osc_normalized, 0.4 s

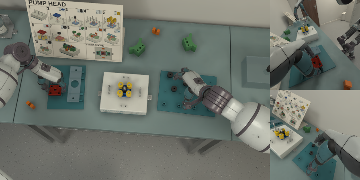R 690 -152 156, -5 21 -98, 97 25 0, 111, tips 21 -11 153, 34 121 155, 9 120 154. L 686 415 41, -29 -3 -96, -4 100 -2, 31, tips 21 -23 153, 22 -92 154, 9 -56 79. Base. Camera 250 21 1437, 32 2 -95, 8 -100 1

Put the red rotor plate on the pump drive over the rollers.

[0.000, 0.000, 0.000, 0.000, 0.000, 0.000, -0.40, 0.001, 0.054, -0.001, -0.001, -0.087, 0.001, -0.001, -0.079, 0.002, 0.018, -0.420, 0.347, 0.030, -0.104, 0.515, 0.73, 0.000, 0.000, 0.000, 0.000, 0.000, 0.000, 0.000, 0.000, 0.000, 0.000, 0.000, 0.000]
